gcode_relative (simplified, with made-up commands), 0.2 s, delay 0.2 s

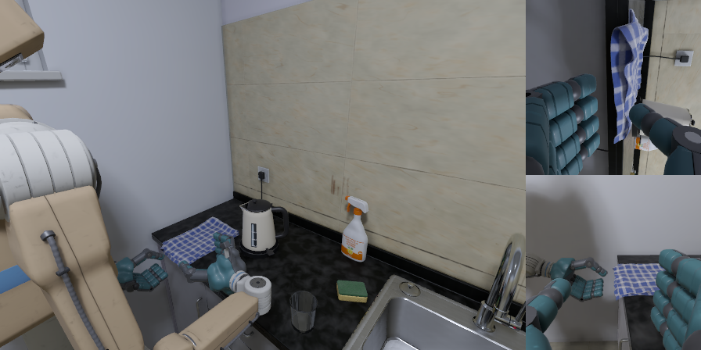R 393 -68 976, 17 98 -7, 98 -18 0, 109, tips 0 -69 181, 43 66 184, 14 66 184, -14 66 184, -43 66 184. L 392 245 799, 96 -14 -24, 24 -2 97, 40, tips 0 34 180, 43 -31 184, 14 -31 184, -14 -31 184, -43 -31 184. Camera -59 -652 1515, 76 55 -34, 58 -81 -3

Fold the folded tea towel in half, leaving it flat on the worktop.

T1 G91 G1 X0.4 Y0.3 Z-0.2 A0.0 B0.0 C0.0 S110.1
T2 G91 G1 X16.8 Y3.1 Z-1.0 A0.0 B0.0 C0.0 S40.2
